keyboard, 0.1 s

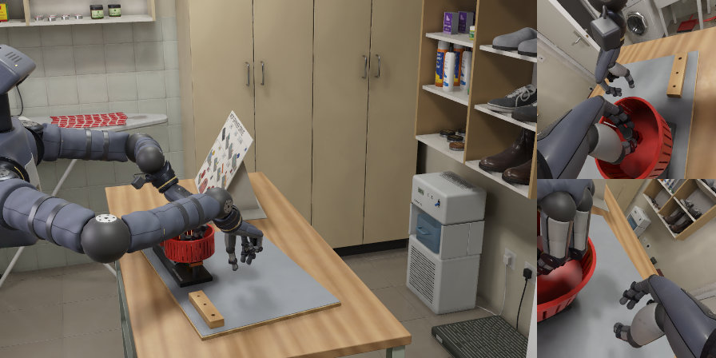R -78 749 1553, 0 100 0, 56 0 83, 30, tips 15 24 124, 24 69 125, 6 70 125, -10 40 66, -21 39 60. L -215 709 1619, 0 100 0, -94 0 33, 14, tips 15 -33 124, 24 -62 126, 6 -62 125, -10 -43 56, -22 -42 51. Base. Camera 828, 0 32 95, 100 1 0

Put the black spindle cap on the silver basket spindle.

R> x1 L> x14 thumb -1 6 2 index 1 -4 1 middle 0 -3 1
